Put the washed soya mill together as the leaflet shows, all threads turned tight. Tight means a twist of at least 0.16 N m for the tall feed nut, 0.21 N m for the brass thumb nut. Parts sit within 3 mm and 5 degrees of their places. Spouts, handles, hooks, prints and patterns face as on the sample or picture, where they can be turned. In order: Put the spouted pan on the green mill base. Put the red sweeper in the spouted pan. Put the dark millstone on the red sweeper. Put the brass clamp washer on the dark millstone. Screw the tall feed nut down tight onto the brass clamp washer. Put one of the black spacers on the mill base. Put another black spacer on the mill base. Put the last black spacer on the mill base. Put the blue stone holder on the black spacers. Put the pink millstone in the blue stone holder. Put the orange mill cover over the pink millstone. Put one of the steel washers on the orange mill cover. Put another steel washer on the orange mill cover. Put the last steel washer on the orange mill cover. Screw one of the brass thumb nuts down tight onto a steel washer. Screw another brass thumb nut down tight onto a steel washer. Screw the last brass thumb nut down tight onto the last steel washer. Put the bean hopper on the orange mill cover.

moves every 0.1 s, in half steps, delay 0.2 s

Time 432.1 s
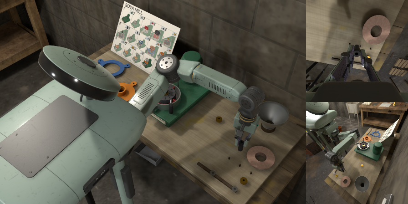C546 R573781468501600500587500451017e504730521

R444476591502464501500
R445476589502466501500
R445476589500466503500
R445476589499464502500e417484518
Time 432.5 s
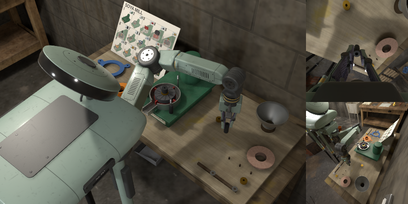C546 R561775488501600500597499477017e485727532

R446478587500464500500
R445476592502464501500
R445476592502464501500
R445476589502464501500
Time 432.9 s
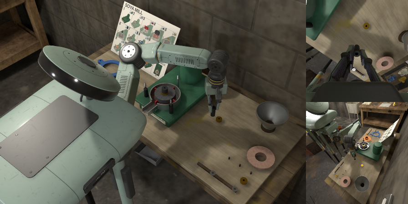C546 R548770507501600500600499504017e466724536

R445476589502466501500
R444476591500466500500
R444476591500464500500
R445476589502464501500
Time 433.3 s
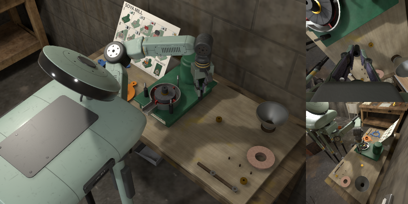C546 R536764527500600500595500531017e450723537

R446476587502464501500
R445476589502464501500
R446478587502466501500
R457488571500474500500
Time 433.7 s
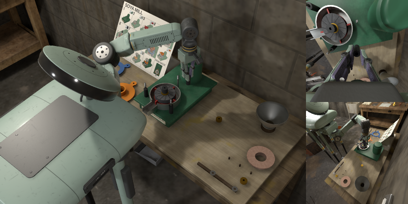C546 R524759547500600500583500556017e438722536

R468498554502480501500
R481514531502488501500
R493522512502494501500e493502499
R500518503e496502499
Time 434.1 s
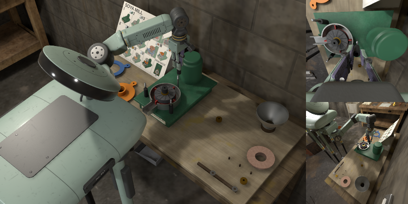C546 R515757562500600500571500570017e433722535

Re498500499
hold
hold
hold
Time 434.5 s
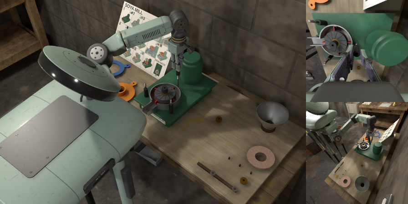C546 R515760562499600501570500571017e432722535

R500504500
R500510500
R500512500498500499500
R498510499
R498510499
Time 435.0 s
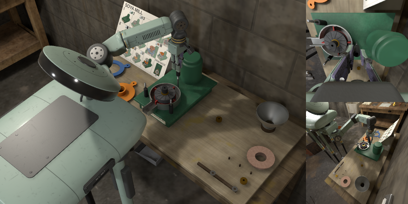C546 R515761562500600501570500571017e432723535

R500512500
R502512501
R500512500
R500510500
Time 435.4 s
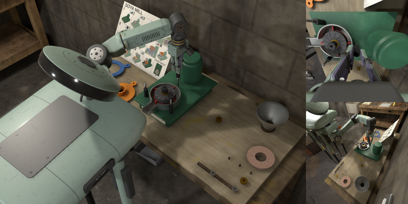C546 R515764562500600500570500571017e431724536

R499510502
R500510500
R502508501
hold
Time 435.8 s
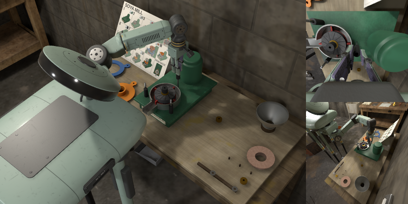C546 R515766562500600500570500571017e431725536

R499500502
R496500499
R497500498
R502500497
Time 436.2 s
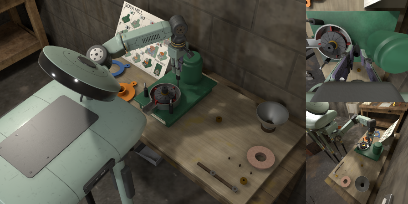C546 R515767562500600500570500571017e431726536

R504504498
R502508501
hold
hold
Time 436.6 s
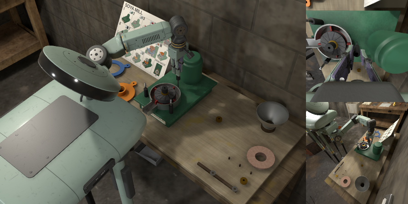C546 R515768562500600500570500571017e430726536

hold
R500514500
R500530500
R500550500
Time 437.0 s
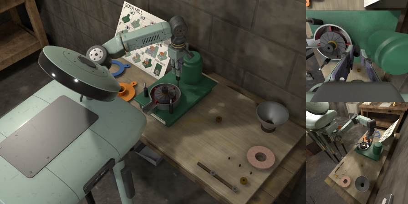C546 R515768562500600500570500571017e430726536

R500560500
R500552500
R500536500
R500518500
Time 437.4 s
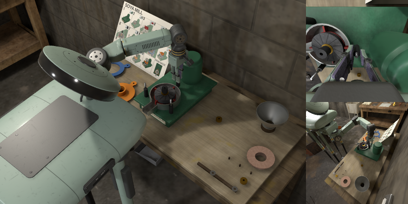C546 R515780562500600500570500571017e429731538

R500506500
hold
hold
R500500500500500500510
hold
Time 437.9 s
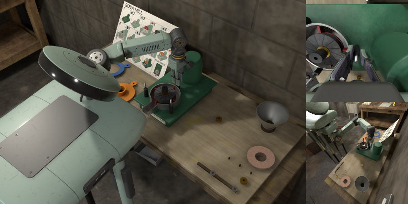C546 R515783562500600500570500571017e428733539

hold
hold
hold
hold
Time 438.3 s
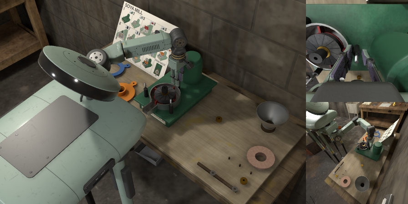C546 R515783562500600500570500571028e428733539

R500486500
R500468500
R500442500
R497422500
R489424504500494500500
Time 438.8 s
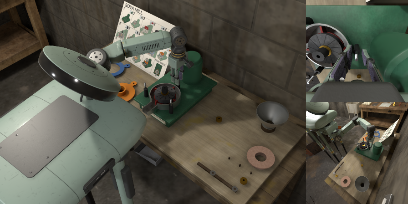C546 R515780562500600500570500571028e429731538

R479442511499484502500
R457474525499468502500
R436502536499454502520
R421518542499444502500
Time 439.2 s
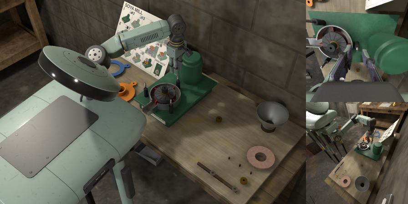C546 R512765563500600500566500575028e429725535

R412524547500438503500
R412526547500438503500
R412526547500438503500
R412526547500436503500e460494476
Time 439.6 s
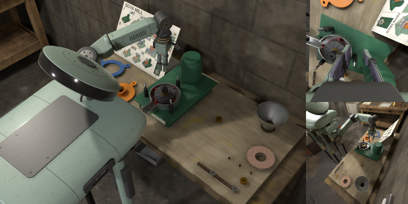C546 R496767572499600499531501595039e418724532

R413524546500438503500
R410524549500436503500
R410526549500436503500e467532497
R410526549502436504500e470534499
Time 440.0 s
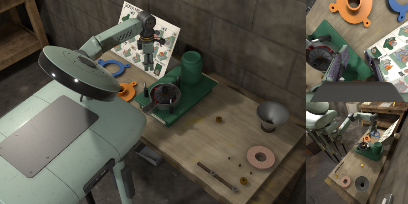C546 R477773583498600498483502599048e409724527

R412526547502438504500
R413524546501438506500
R413526546501438506500
R410526549503438505500
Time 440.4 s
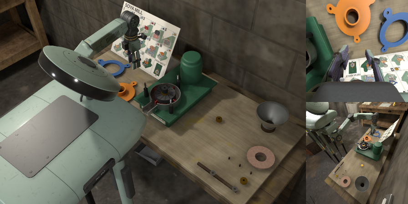C546 R457778594497600497438501579048e403729525

R413524549503440505500
R414524547503438505500
R412526547503436505500
R413526546503438505500
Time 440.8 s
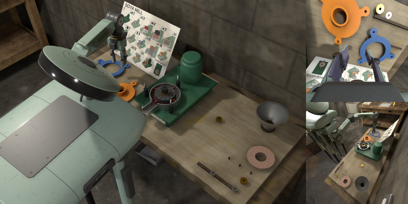C546 R437784604495600496409498542048e401732525

R416526546503440505500
R427528541503448505500
R445528531502460504500
R471528518500478503500
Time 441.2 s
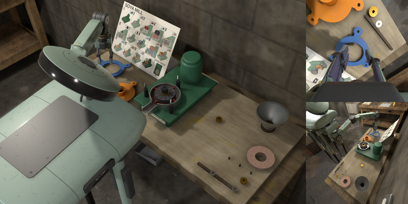C546 R418790614494600495400494494048e404737529

R491528508
R500518503502500501500
R502504501
hold
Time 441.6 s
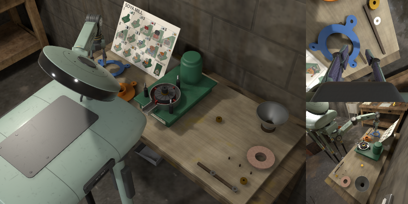C546 R409796619494600494404492474048e407742533

hold
R500508500
R500518500e498500499
R498534499
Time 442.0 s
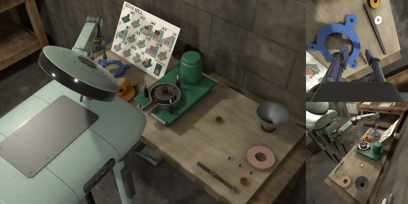C546 R410797619494600494404492474048e406742532

R500542500
R500536500498500499500
R500524500498500499460
R500514500501500498460
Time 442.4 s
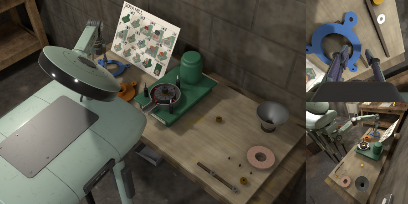C546 R409803619493600494404492474048e405744532

R500506500500500500460
R500502500500500500460
R500500500500500500464
R500500500
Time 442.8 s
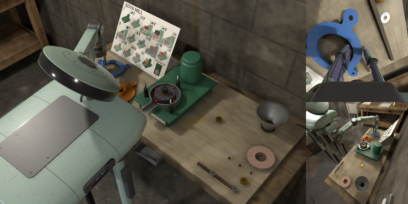C546 R409807619494600494404493474036e405745533

hold
hold
hold
R500484500
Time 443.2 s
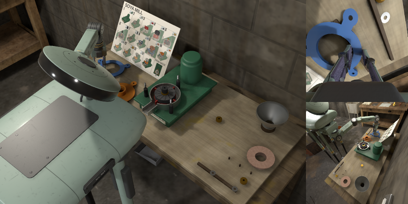C546 R409807619494600494404493474028e405745533

R502466497
R513444487501498498500
R523428475501496498500
R542432454501492498500
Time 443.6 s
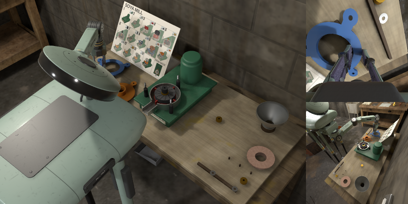C546 R410804619494600494404492474028e405744532

R559444435501488498500
R567454428502488497500
R568454426501486496500e467470458
R569454425500486497500e466494468
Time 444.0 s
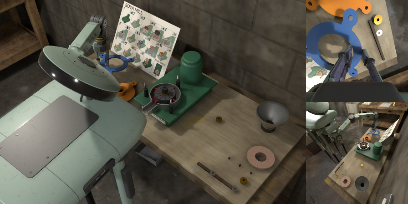C546 R418790609494600495405492469028e399733524

R569454425500486497500e473498473
R568456426500486497500e481498480
R570454428502486497500e485498483
R570456428502486497500e487504490
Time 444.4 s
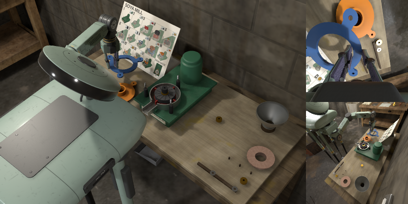C546 R433781593495600496409494459028e392728516

R571460423500486497500e492506497
R571466423500486497500e498496496
R574470423501486496500e502492497
R575474421501486496500e506498505
